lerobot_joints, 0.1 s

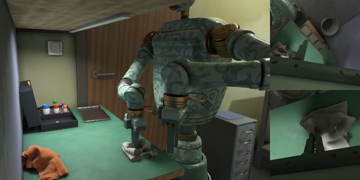R joints 43 -1 -71 87 76 -119 119, 350 73 15, 0 5 -100, 8 100 5, 4. L joints 53 70 -61 121 105 -105 27, 378 331 131, 0 0 -100, 80 59 0, 40. Torso joints 362. Base. Camera 764 761 404, -50 -85 -19, -86 50 3
{"right_j1.pos": 42.9, "right_j2.pos": -0.9, "right_j3.pos": -70.9, "right_j4.pos": 87.0, "right_j5.pos": 76.4, "right_j6.pos": -119.4, "right_j7.pos": 118.7, "right_grip.pos": 4, "left_j1.pos": 53.3, "left_j2.pos": 69.6, "left_j3.pos": -60.9, "left_j4.pos": 120.7, "left_j5.pos": 105.4, "left_j6.pos": -105.1, "left_j7.pos": 27.4, "left_grip.pos": 36, "t1.pos": 361.6, "forward.pos": 0.0, "left.pos": 0.0, "turn_left.pos": 0.0}

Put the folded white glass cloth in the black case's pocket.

{"right_j1.pos": 43.1, "right_j2.pos": -1.3, "right_j3.pos": -70.9, "right_j4.pos": 86.9, "right_j5.pos": 76.6, "right_j6.pos": -119.6, "right_j7.pos": 119.0, "right_grip.pos": 5, "left_j1.pos": 53.3, "left_j2.pos": 69.7, "left_j3.pos": -60.9, "left_j4.pos": 120.6, "left_j5.pos": 105.5, "left_j6.pos": -105.1, "left_j7.pos": 27.3, "left_grip.pos": 36, "t1.pos": 361.4, "forward.pos": 0.0, "left.pos": 0.1, "turn_left.pos": 0.0}
